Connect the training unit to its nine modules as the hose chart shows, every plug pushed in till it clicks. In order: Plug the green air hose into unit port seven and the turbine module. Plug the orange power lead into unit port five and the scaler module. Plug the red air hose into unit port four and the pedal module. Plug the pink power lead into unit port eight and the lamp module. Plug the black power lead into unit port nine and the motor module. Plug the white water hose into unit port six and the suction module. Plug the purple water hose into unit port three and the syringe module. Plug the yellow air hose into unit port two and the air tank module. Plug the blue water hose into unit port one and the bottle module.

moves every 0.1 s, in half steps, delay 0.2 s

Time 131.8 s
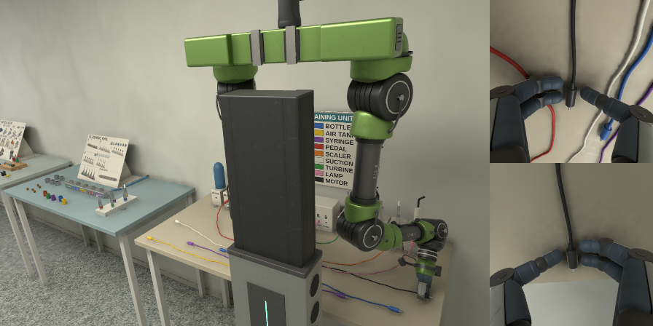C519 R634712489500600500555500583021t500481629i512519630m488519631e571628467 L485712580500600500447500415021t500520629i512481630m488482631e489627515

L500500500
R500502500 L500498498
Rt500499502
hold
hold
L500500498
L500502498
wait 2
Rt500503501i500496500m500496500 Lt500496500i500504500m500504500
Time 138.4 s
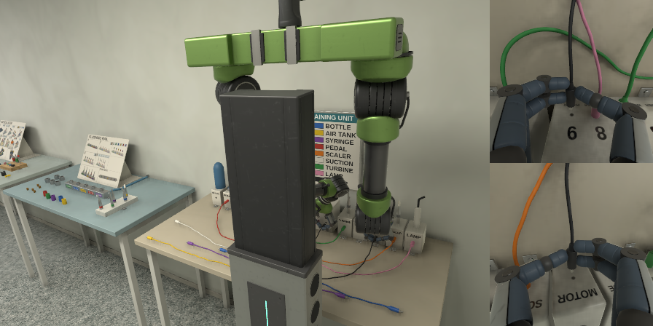C519 R618701561484598511414481547007t500487628i512511630m488512630e586628482 L571701592500600500421500562007t500512629i512489630m488488631e510626543

R502500509498498500500t500509495i500493497m500492496 L502500507500504500500t500490494i500507496m500509495
R506500518 L505500514500506500500
R509498521m500491496 L506498518
R510498519t500509495i500493496 L508498516i500508496
R509498515 L509498515
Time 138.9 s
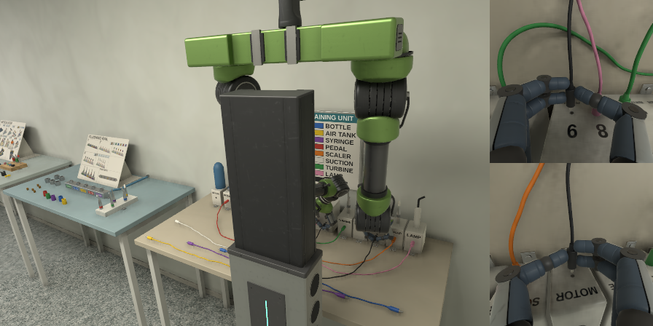C519 R619701563484598510414481547006t500488628i512511630m488512630e586628484 L572701594500600500423500563006t500512628i512489630m488488631e511626544

R507496512 L507498512
R511496515 L511498515
R514496520 L514498520
R518498527 L519496525
R521496532 L521496530
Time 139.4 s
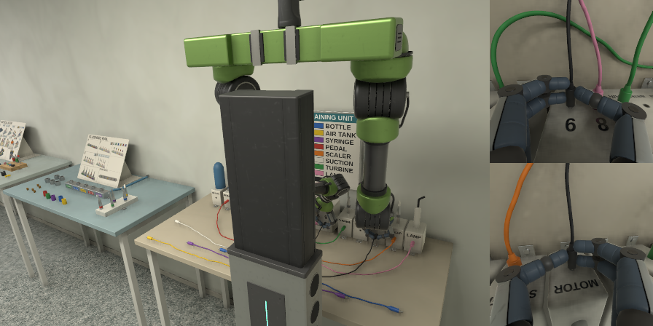C519 R621701566484598510414481547006t500488628i512511630m488512631e588627489 L573701597500600500423500564006t500512628i512489630m488488631e514625546

R520496530 L520496528
R515496524 L514498520
R509498515 L510498511
R503498505 L503500503
R498500500 L499502496
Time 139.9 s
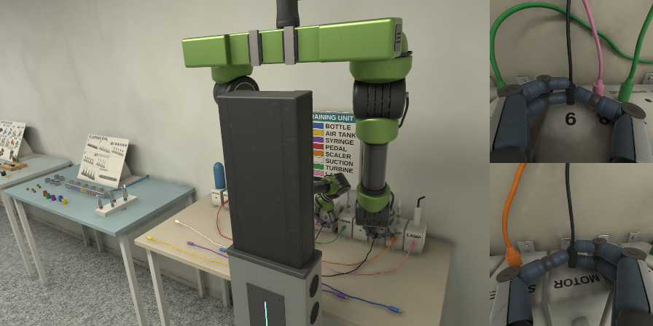C519 R622701567484598510414481547006t500489628i512512630m488513631e589626491 L574701598499600500423500564005t500510628i512489630m488488631e516624548

R495500495 L496502491
R495500495
L496500493
hold
hold
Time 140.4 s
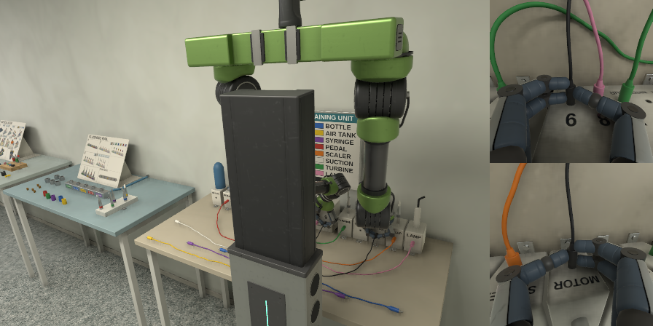C519 R622701567484598510414481547006t500489628i512512630m488513631e588627489 L574701598500600500423500564005t500510628i512489630m488488631e514625546

Ri500492496 L497500495
R499498498t500505497i500495498m500494497 L497498495t500496497i500504497m500505496
R494488492t500497500i500502500m500501499 L492490490t500503500i500497499m500499498
R488478483t500492501i500507500m500506499 L484478482t500509502i500493501m500494500
R479470470500506500500t500492501i500508500 L462470480500494500500t500509502i500492501m500493501
R472470462500512500500m500505500 L439470489500486500500
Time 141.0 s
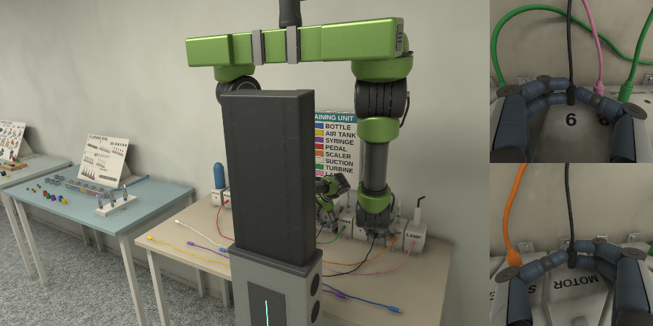C519 R621700566484598510414481547009t500487628i512512630m488513630e588627488 L574700597500600500423500564007t500512627i512488629m488487630e513625546

R466478461498522500500t500498501i500502501 L410480505500476500500
R462490460498530500500 L390490520500468500500m500499500
R462496460498534500500 L380498528500464502500
R463498458498536500500 L375500531500464502500
R463498458498536500500 L373500531500464502500
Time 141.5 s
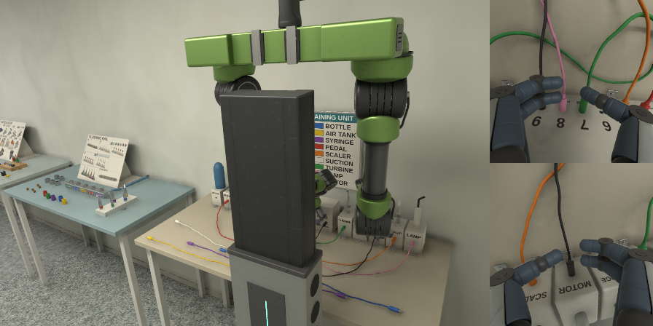C519 R615696558486598512421482559021t500480630i512519631m488519630e585628480 L557696597500600500414500551022t500520629i512481631m488481631e502628541

R461500457498536500500 L372500528502462500500
R461502456498536500500 L374500529502462500500
R461502456498536500500 L374500529501462502500
R461502456501536502500 L373502531500464502500
R463502458505536503500 L373504531501464502500
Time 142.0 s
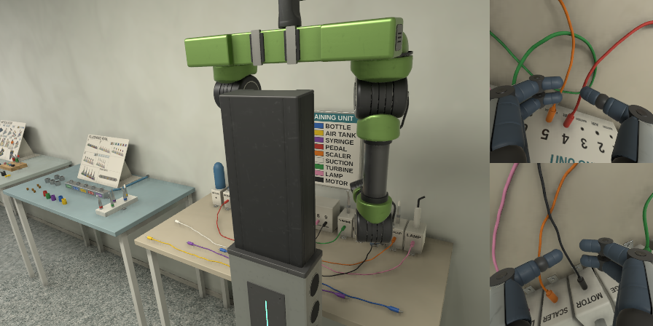C519 R606696548491599514443483580021t500480630i512519631m488519630e582629470 L526696605501600500402501522022t500520629i512481631m488481631e491629534

R463504458507536504500 L375504531501464502500
R463504458507536504500 L375504529501462502500
R463506458507534504500 L374506529501462502500
R463506458507534504500 L374506529501462502500
R463508458505536503500 L373508531500464502500
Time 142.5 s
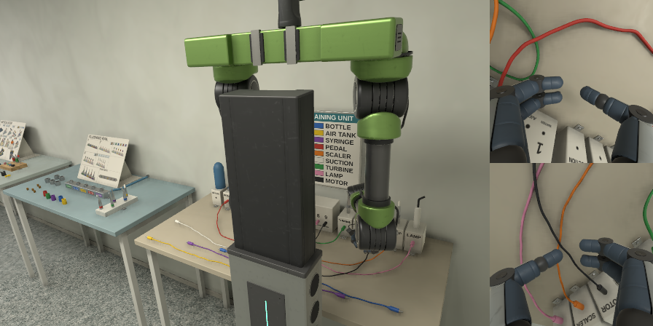C519 R598697540494598521465479591021t500480630i512519631m488519630e580628462 L501697612501600500400501496022t500520629i512481631m488481631e490629532

R463508456501536502500 L375508531500464502500
R461510457500536502500 L375508531501464502500
R461510457500534502500 L375508531501462502500
R461510457498536501500 L373508533501462502500
R463508456496536501500 L373508533501462502500
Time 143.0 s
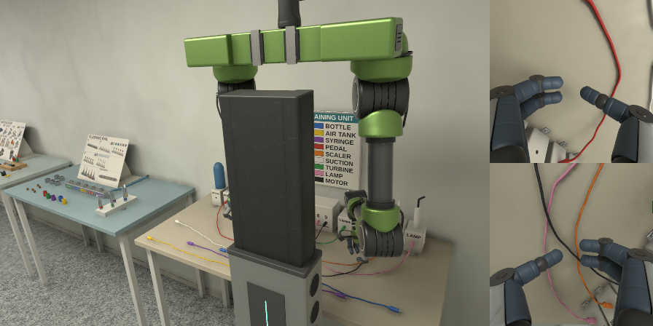C519 R589699530499597524494476597021t500480630i512519631m488519630e580626449 L470699619501600500406501465022t500520629i512481631m488481631e490628541

R463508458494536501500 L373508531500464502500
R463510458491534502500 L375508531500464502500
R464508460491534504500 L379506530500464502500
R466506461489532503500 L386504530501466502500
R470504464489530503500 L395502526501468502500
